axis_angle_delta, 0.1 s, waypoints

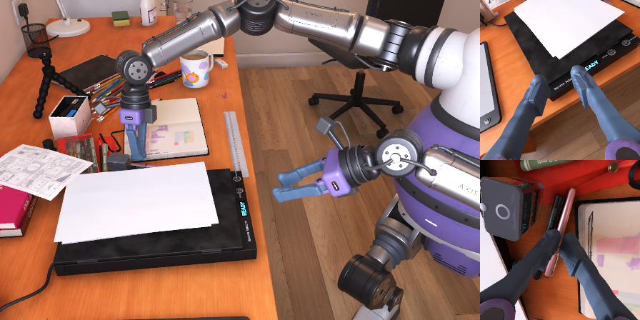R 530 -637 35, 17 11 -98, -85 -49 -20, 2. L 525 -214 152, 37 -78 -51, -91 -43 0, 28. Camera 1095 172 694, -62 -53 -58, -65 76 0

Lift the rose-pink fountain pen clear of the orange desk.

right position: 0.4 0.3 -2.0; rotation: 0.14 -0.73 -0.67 0.8; gripper: 0.6
left position: 0.0 0.0 0.0; rotation: 0.99 0.01 -0.14 0.4
